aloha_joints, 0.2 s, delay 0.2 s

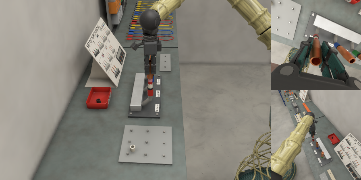R joints 139 37 46 102 -55 -75 49, 726 -196 242, 1 0 -100, -6 -100 0, 25. Torso joints 533. Base. Camera 825 869 879, -2 -82 -58, -100 6 -5
[2.426, 0.639, 0.811, 1.777, -0.952, -1.316, 0.858, 0.22, 0.533, 0.000, 0.000, 0.000]

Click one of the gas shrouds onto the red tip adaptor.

[2.451, 0.612, 0.753, 1.784, -0.922, -1.270, 1.120, 0.00, 0.532, 0.000, 0.000, 0.000]
